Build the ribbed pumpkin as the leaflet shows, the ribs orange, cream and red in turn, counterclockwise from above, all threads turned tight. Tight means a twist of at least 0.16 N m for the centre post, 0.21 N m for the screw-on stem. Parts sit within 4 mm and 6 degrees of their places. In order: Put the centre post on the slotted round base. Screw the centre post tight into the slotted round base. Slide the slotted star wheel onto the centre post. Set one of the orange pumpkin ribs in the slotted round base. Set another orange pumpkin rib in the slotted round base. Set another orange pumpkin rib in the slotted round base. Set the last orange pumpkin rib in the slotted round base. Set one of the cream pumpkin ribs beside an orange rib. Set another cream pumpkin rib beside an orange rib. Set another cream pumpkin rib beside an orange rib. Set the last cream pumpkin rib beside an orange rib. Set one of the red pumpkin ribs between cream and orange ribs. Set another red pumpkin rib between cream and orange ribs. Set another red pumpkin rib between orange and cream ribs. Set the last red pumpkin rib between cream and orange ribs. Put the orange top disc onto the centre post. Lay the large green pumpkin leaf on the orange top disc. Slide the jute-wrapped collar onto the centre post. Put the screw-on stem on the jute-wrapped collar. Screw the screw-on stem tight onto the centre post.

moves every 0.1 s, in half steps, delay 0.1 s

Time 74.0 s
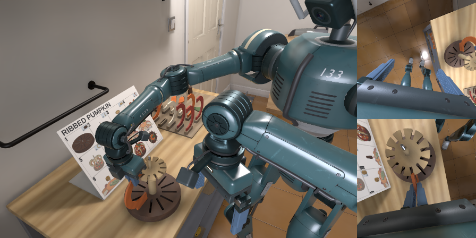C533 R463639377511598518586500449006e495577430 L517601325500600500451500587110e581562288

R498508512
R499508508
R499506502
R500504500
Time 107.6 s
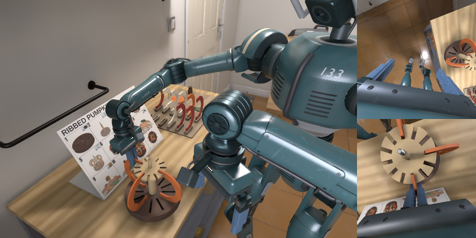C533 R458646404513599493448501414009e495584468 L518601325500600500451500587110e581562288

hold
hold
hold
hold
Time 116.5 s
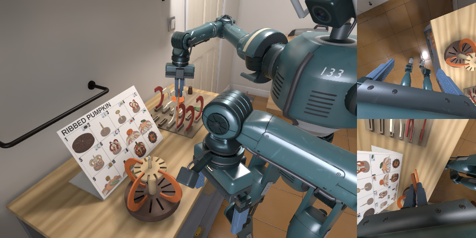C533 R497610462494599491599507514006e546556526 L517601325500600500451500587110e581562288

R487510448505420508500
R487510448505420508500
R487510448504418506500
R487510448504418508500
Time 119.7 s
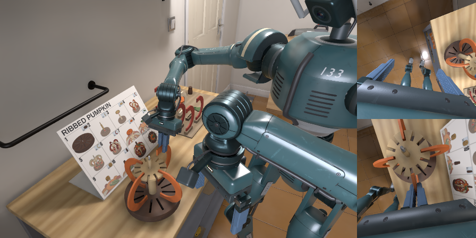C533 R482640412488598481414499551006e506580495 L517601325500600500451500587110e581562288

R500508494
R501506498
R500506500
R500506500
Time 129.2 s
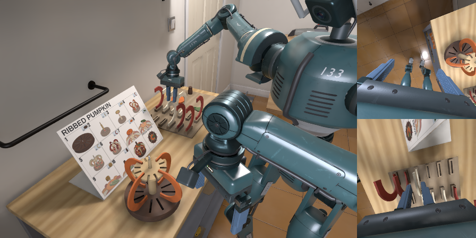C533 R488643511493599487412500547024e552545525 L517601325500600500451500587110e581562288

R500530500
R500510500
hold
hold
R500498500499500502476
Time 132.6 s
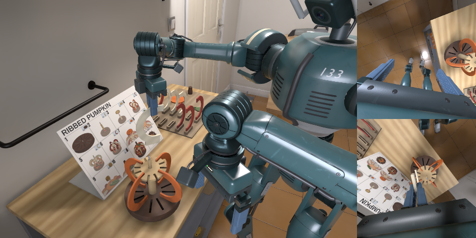C533 R477593402499600505565505424006e492558466 L517601325500600500451500587110e581562288

R487458385504416495500e504406389
R487476389503420492500e509442380
R488502398503426492500e512480390
R492552423502444494500
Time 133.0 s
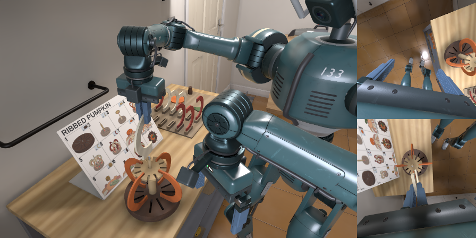C533 R474586378500600509597503475006e494544441 L518601325500600500451500587110e581562288

R494598451501464496500
R497624478499482497500
R500628494
R501626503500500500500
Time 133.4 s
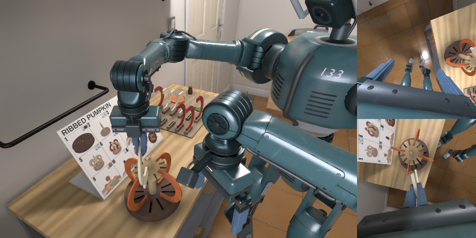C533 R473607368500599510600501498006e493556435 L517601325500600500451500587110e581562288

R502618507504502499500
R503602514511500500500
R506582519513500500500
R506562519513500500500
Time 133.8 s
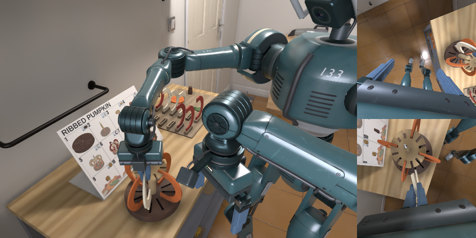C533 R473630370500599516600501498006e493566433 L517601325500600500451500587110e581562288

R503546516513500500500
R501526509
hold
hold
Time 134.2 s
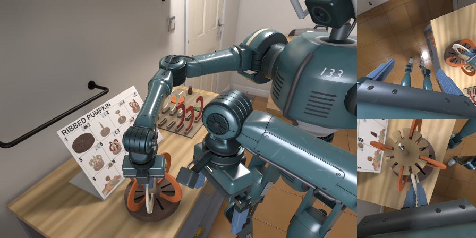C533 R474639373500597523600501498006e494569431 L517601325500600500451500587110e581562288

hold
hold
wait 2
R496502505
R493506508
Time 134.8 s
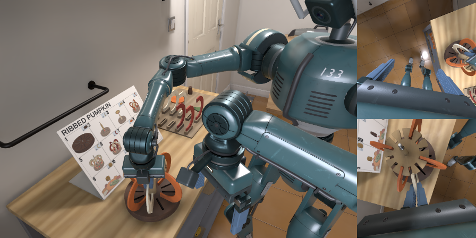C533 R474639373500597522600501498006e494569431 L517601325500600500451500587110e581562288

R492508510
R492508510
R495506507
R497506501
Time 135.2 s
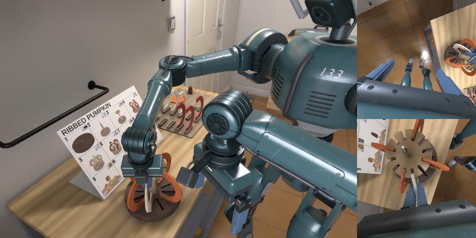C533 R472640375500597523600501498006e494570433 L517601325500600500451500587110e581562288

R500506500
R500504500
R500502500
hold
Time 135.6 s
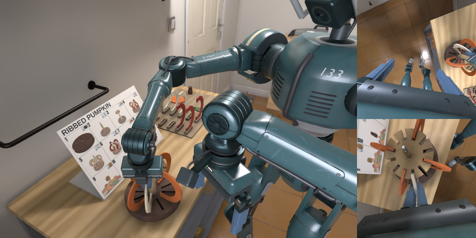C533 R472641375500597522600501498006e494570433 L517601325500600500451500587110e581562288

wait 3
R499500497
R499502497
R499504497
R500506500
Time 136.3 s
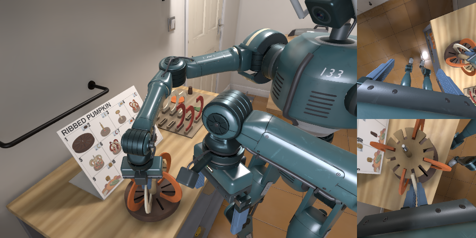C533 R472642375500597523600501498006e494571432 L517601325500600500451500587110e581562288

R500506500
R499506502497500501500
R501508504496500501500
R501508504494500500500
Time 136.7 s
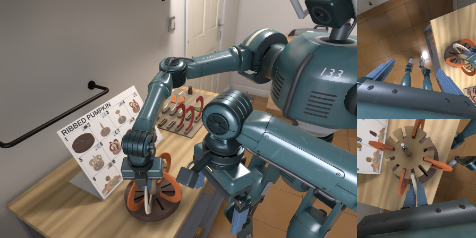C533 R472643375499598522600501498006e494571433 L518601325500600500451500587110e581562288

R501508504494500500500
R502508505494500500500
R502510507493500502500
R501508504
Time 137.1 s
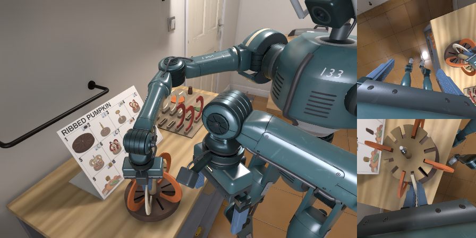C533 R472645377499599517600501498006e493572437 L517601325500600500451500587110e581562288

hold
hold
R499502502500500500518
hold
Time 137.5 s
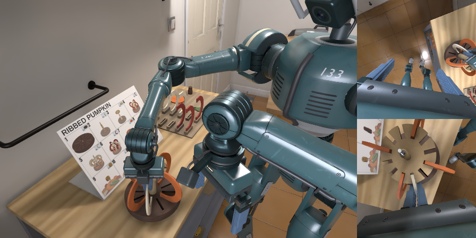C533 R472646377499599516600502498007e493572438 L518601325500600500451500587110e581562288

hold
hold
hold
hold
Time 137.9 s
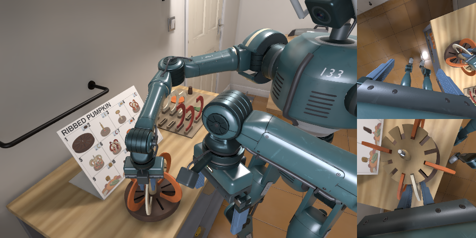C533 R472646377499599516600502498024e493572438 L518601325500600500451500587110e581562288

R500492500
R500476500
R500458500
R500442500
R501430509500506500500
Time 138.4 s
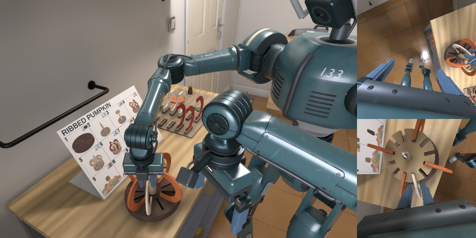C533 R472639377499599516600502498024e492568439 L517601325500600500451500587110e581562288

R505418527499518502500e495452538 Le499500502
R510428555498534506500
R515460586495554509500
R518490609495568509500
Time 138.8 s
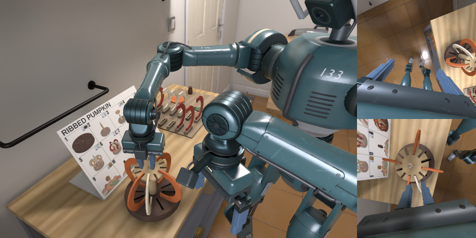C533 R474624385498599514598505480024e491560454 L518601325500600500451500587110e581562288

R521506618495574509500
R523510619495576509500
R523510619493576508500
R521510618493578508500
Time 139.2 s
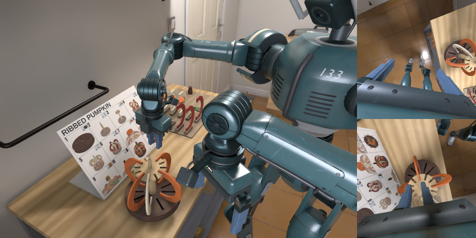C533 R478625411498600510572508431024e497561481 L517601325500600500451500587110e581562288

R521512618494578506500
R522510616494576506500
R524510617492576504500
R521510618492576504500
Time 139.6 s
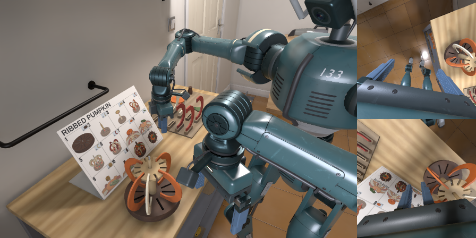C533 R483627436496600505523506403024e513564506 L517601325500600500451500587110e581562288

R521510618492578504500
R521508618493578502500
R521508618491576501500
R521510618491576501500e621506548
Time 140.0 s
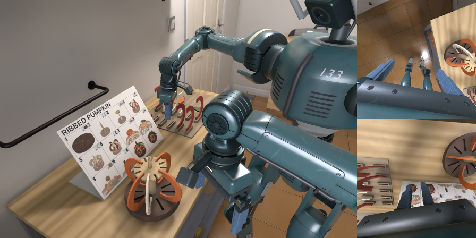C533 R488629462496600500465499406024e538565523 L517601325500600500451500587110e581562288

R521510618492576499500e615510535
R519510618492576499500e608510524
R519510618492576497500e598506516
R521510618491576497500e589510507
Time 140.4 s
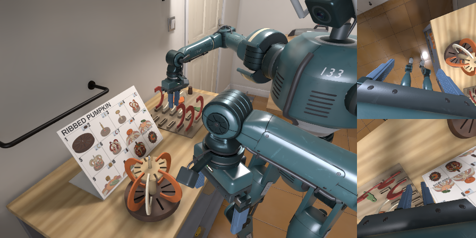C533 R493632488494600496420493441024e562566529 L518601325500600500451500587110e581562288

R521508618491574497500
R521508618491574497500
R521510618491576495500e550506497
R520508616489574494500e536514496
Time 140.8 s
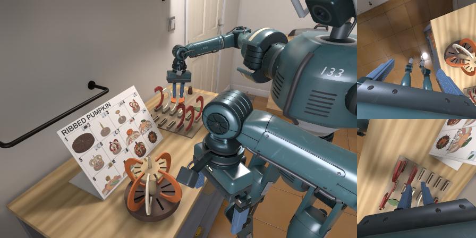C533 R498634513494599491400493494024e576568529 L518601325500600500451500587110e581562288

R520508609490570492500e520512497
R515508593492558493500
R510506565495542496500
R506504536499524497500
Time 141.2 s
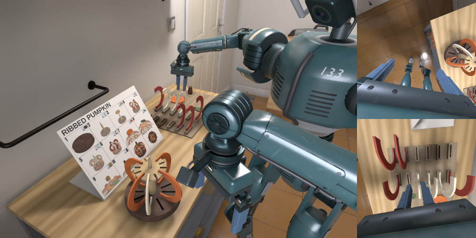C533 R502635535493599487409499541024e579570528 L518601325500600500451500587110e581561288

R502500513
R499500502
hold
R500500500500500500500
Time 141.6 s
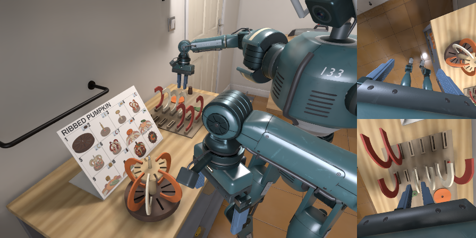C533 R503636538493599487412500547024e579569528 L517601325500600500451500587110e581561288

hold
hold
hold
R503512499
R503524497
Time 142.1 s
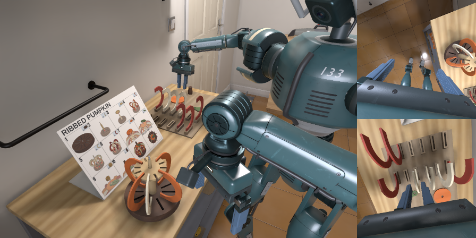C533 R503637538493599487412500548024e579569528 L517601325500600500451500587110e581561288

R503538499
R503546499500502500500e496520499
R501542498e496518499
R500530500
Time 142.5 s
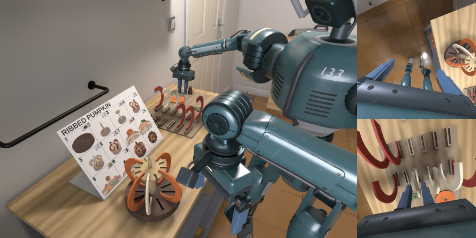C533 R503645538493599487412500548024e578572528 L517601325500600500451500587110e581561288

R500514500
R500504500
hold
hold
R500500500500500500476
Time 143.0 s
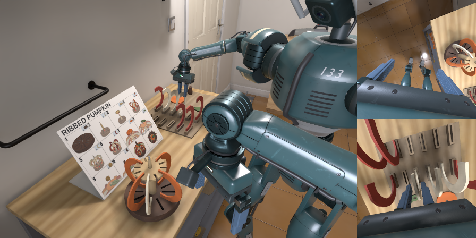C533 R503647538493599487412500548024e578573528 L517601325500600500451500587110e581561288

hold
hold
hold
hold
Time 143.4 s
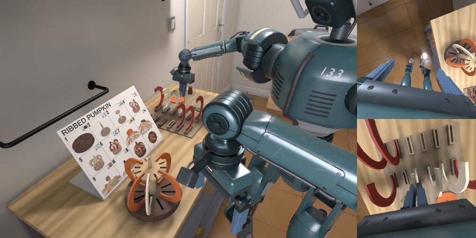C533 R503647538493599487412500548006e578573528 L517601325500600500451500587110e581561288

hold
R500490500
R500472500
R498456493500496500500
R494442481500492500500e504484501
